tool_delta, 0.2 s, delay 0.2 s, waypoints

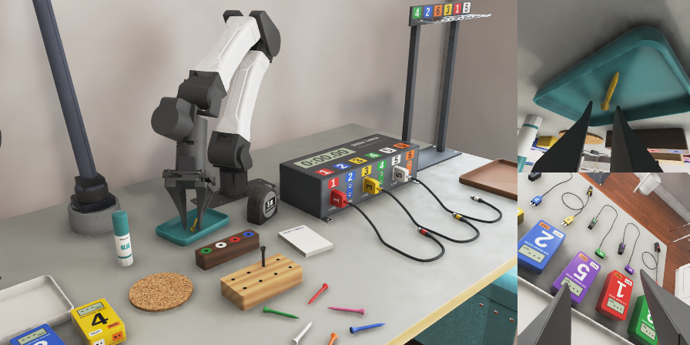R -398 347 509, 58 52 -62, -25 -61 -75, 75. L -138 443 871, -3 85 -53, 100 2 -4, 25. Camera 462, -1 36 93, 100 2 0

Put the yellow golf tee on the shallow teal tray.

L495500492500500500525
